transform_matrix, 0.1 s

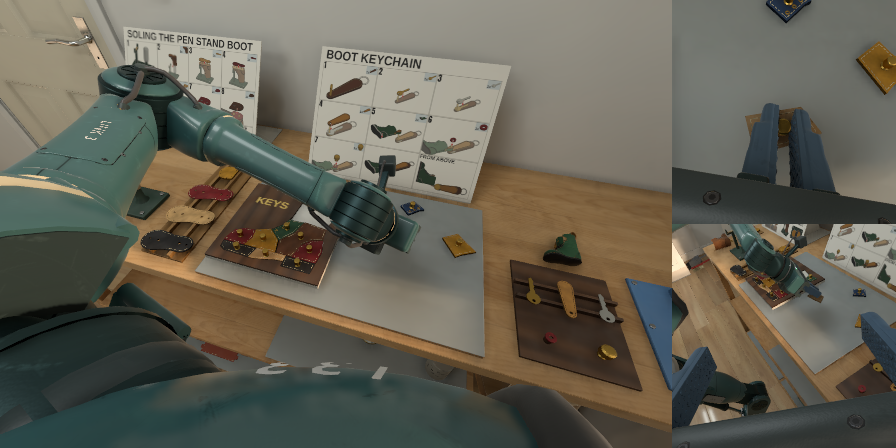R 300 -248 373, 20 91 -36, 98 -20 3, 110. L 464 152 86, 63 -1 -77, -2 -100 0, 10. Base. Head 32 47. Camera 97 42 504, 58 36 -73, 53 -85 0
right matrix: 0.047 0.979 0.198 0.300 0.357 -0.202 0.912 -0.248 0.933 0.028 -0.359 0.373; gripper: 0.110
left matrix: 0.775 -0.019 0.632 0.464 -0.017 -1.000 -0.010 0.152 0.632 -0.002 -0.775 0.086; gripper: 0.010
base: 0.000 0.000 0.000
head: 0.561 0.823

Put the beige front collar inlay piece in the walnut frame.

right matrix: 0.047 0.979 0.199 0.300 0.358 -0.202 0.911 -0.248 0.932 0.029 -0.360 0.372
left matrix: 0.772 -0.080 0.630 0.469 -0.064 -0.997 -0.049 0.199 0.632 -0.002 -0.775 0.088; gripper: 0.000
